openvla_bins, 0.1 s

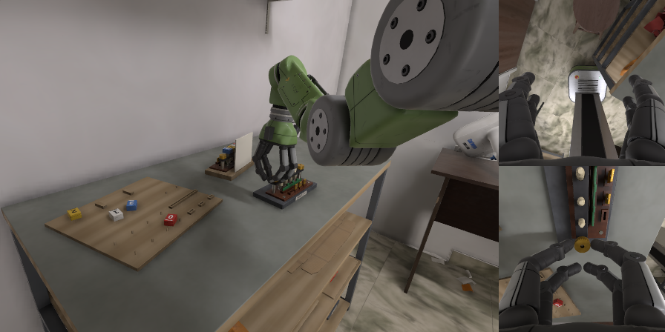R 58 29 694, -14 95 28, 76 28 -59, 23, tips 19 -19 146, 18 20 146, -18 10 143, -18 -9 142. L -264 117 118, -5 93 37, 16 -36 92, 126, tips 18 74 147, 18 -74 147, -18 -74 147, -18 74 147. Base. Camera 357, 6 -93 -37

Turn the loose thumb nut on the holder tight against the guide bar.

131 128 127 131 88 111 46 128 128 128 128 128 128 128 130 129 128 126 129 128 128 128 128 128 128 255 128 128 128 128 128 128 128 128 128 128 128 128 128 128 128
